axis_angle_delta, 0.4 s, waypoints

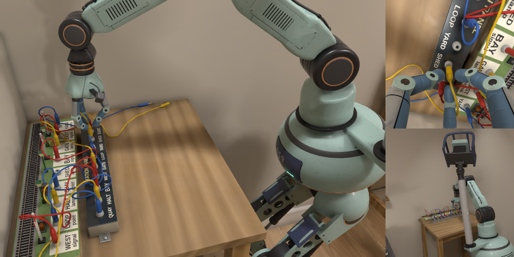R 588 -121 89, 5 -1 -100, 99 -15 5, 18, tips 0 -17 147, 15 8 147, -14 9 146. Base. Camera 557 744 612, -24 -80 -55, -96 29 0

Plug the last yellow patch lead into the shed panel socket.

position: 0.0 0.0 -0.1; rotation: -0.41 -0.58 -0.70 0.2; gripper: 0.8; thumb: 0.0 0.6 0.0; index: -0.4 -0.2 0.0; middle: 0.4 -0.2 0.0
base: 0.0 0.0 0.0
